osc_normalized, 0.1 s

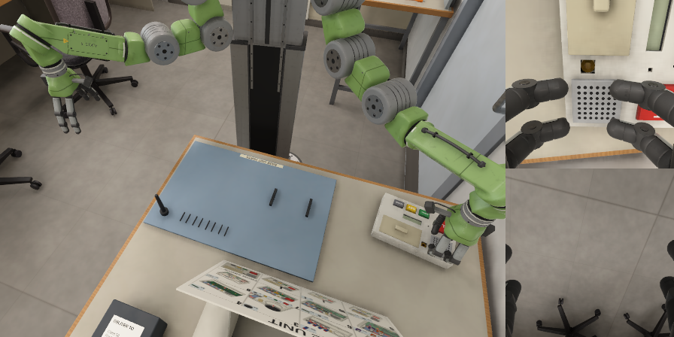R 337 -519 948, 0 0 -100, 99 11 0, 126, tips 18 -74 147, 18 74 147, -18 74 147, -18 -74 147. L 540 547 863, 0 0 -100, -95 31 0, 31, tips 18 22 133, 18 -24 133, -18 -24 132, -18 23 133. Base. Camera 922 139 1579, -59 -12 -80, -19 98 0

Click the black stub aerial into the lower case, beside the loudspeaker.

[-0.002, -0.003, -0.001, 0.000, 0.000, 0.000, -1.00, 0.000, 0.000, 0.000, 0.000, 0.000, 0.000, 0.000, 0.000, 0.000, 0.000, 0.000, 0.000, 0.001, -0.146, 0.028, 0.000, 0.000, 0.000, 0.77, 0.000, -0.022, -0.014, 0.000, 0.046, -0.019, 0.000, 0.045, -0.025, 0.000, -0.042, -0.020, 0.000, 0.000, 0.000]
